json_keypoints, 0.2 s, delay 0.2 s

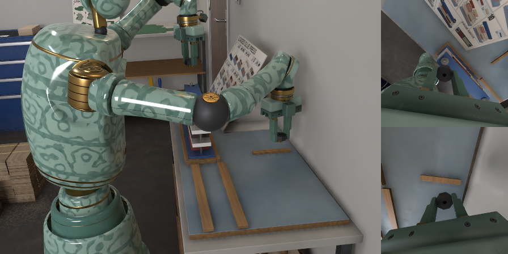R 636 -188 85, 1 0 -100, 95 33 1, 35. L 407 101 262, 0 1 -100, 53 -85 0, 34. Base. Camera 279 -1198 572, 8 92 -39, 99 -11 -5
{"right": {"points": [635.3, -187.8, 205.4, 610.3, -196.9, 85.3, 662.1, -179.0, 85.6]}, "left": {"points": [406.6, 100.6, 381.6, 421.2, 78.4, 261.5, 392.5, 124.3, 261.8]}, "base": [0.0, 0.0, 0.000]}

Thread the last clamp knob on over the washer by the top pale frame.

{"right": {"points": [596.2, -182.4, 239.0, 578.8, -194.8, 118.9, 613.8, -169.0, 119.0]}, "left": {"points": [406.7, 100.6, 381.7, 418.3, 83.1, 261.6, 395.5, 119.6, 261.8]}, "base": [-0.1, -0.1, 0.000]}
